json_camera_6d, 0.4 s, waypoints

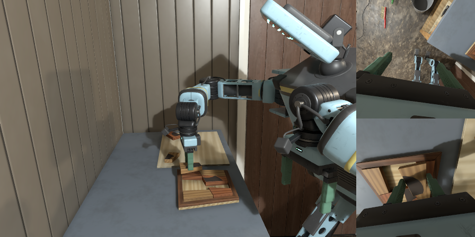R 42 173 1038, 5 96 29, -12 -28 95, 52. L 282 165 605, 4 96 29, -29 -26 92, 110. Base. Camera 545, -4 -96 -28
{"right": {"position": [0.042, 0.173, 1.038], "rotation": [-0.991, 0.080, -0.103, -0.122, -0.279, 0.952], "gripper": 0.052}, "left": {"position": [0.282, 0.165, 0.605], "rotation": [-0.956, 0.120, -0.267, -0.290, -0.264, 0.920], "gripper": 0.110}, "base": [0.000, 0.000, 0.000]}

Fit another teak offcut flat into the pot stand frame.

{"right": {"position": [0.051, 0.199, 1.016], "rotation": [-0.998, 0.064, -0.029, -0.045, -0.277, 0.960], "gripper": 0.042}, "left": {"position": [0.282, 0.165, 0.605], "rotation": [-0.956, 0.121, -0.267, -0.290, -0.264, 0.920], "gripper": 0.110}, "base": [0.000, 0.000, 0.000]}
